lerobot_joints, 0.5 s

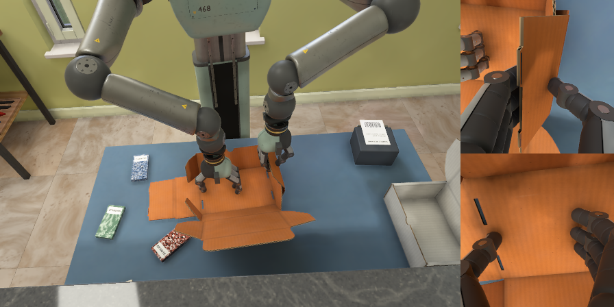R joints 78 23 -108 97 -67 -13 75, 456 -88 19, 0 2 -100, 5 100 2, 82, tips 0 -52 144, 23 47 146, 0 47 146, -23 54 147. L joints 91 23 -108 104 -70 -3 79, 467 74 115, 0 -4 -100, 2 100 -4, 0, tips 0 21 142, 23 4 144, 0 4 144, -23 4 144. Torso joints 803. Base. Camera 1023 -93 858, -64 5 -77, 15 99 -6
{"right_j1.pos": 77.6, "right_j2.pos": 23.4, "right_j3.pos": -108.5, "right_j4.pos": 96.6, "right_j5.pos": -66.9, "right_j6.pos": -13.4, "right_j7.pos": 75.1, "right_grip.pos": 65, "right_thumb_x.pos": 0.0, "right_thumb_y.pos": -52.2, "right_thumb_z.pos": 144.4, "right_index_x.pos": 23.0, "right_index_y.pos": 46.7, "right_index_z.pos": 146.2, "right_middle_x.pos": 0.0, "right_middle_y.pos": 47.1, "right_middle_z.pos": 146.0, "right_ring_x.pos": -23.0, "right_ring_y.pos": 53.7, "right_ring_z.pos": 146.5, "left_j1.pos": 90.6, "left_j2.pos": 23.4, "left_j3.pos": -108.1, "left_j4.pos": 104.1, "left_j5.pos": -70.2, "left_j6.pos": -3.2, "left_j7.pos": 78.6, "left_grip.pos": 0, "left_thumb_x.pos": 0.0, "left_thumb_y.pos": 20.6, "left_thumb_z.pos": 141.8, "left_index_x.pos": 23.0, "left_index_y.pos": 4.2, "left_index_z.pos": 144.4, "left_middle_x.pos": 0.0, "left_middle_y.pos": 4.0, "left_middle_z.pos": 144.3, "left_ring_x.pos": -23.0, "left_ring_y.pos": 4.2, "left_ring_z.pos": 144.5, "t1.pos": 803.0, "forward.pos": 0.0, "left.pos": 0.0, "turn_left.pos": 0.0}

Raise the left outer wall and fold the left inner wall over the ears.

{"right_j1.pos": 76.6, "right_j2.pos": 23.2, "right_j3.pos": -109.0, "right_j4.pos": 95.1, "right_j5.pos": -66.0, "right_j6.pos": -13.4, "right_j7.pos": 74.4, "right_grip.pos": 53, "right_thumb_x.pos": 0.0, "right_thumb_y.pos": -47.2, "right_thumb_z.pos": 145.2, "right_index_x.pos": 23.0, "right_index_y.pos": 45.5, "right_index_z.pos": 147.0, "right_middle_x.pos": 0.0, "right_middle_y.pos": 46.2, "right_middle_z.pos": 146.1, "right_ring_x.pos": -23.0, "right_ring_y.pos": 52.7, "right_ring_z.pos": 147.2, "left_j1.pos": 90.0, "left_j2.pos": 23.4, "left_j3.pos": -108.3, "left_j4.pos": 103.3, "left_j5.pos": -69.5, "left_j6.pos": -3.2, "left_j7.pos": 77.7, "left_grip.pos": 0, "left_thumb_x.pos": 0.0, "left_thumb_y.pos": 8.6, "left_thumb_z.pos": 138.8, "left_index_x.pos": 23.0, "left_index_y.pos": 12.1, "left_index_z.pos": 140.5, "left_middle_x.pos": 0.0, "left_middle_y.pos": 12.0, "left_middle_z.pos": 140.4, "left_ring_x.pos": -23.0, "left_ring_y.pos": 12.3, "left_ring_z.pos": 140.1, "t1.pos": 801.6, "forward.pos": 0.0, "left.pos": 0.1, "turn_left.pos": 0.0}
